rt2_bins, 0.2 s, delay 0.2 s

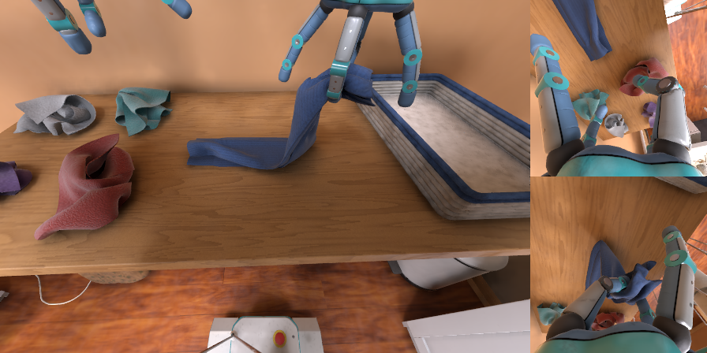R 402 -95 131, 1 1 -100, -89 45 0, 0, tips 0 13 115, 76 0 122, 0 26 120, -76 0 122. L 385 174 191, 0 -1 -100, -94 -35 0, 55, tips 0 34 123, 95 0 110, 0 -34 123, -94 0 110. Base. Head 0 48. Camera 155 0 233, 67 0 -74, 0 -100 0

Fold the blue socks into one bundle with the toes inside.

0 127 123 121 128 128 130 255 128 128 128 128 128 128 128 128 128 128 128 128 128 128 128 128 128 128 145 128 128 128 128 128 128 128 128 128 128 128 128 128 128 128 128 128
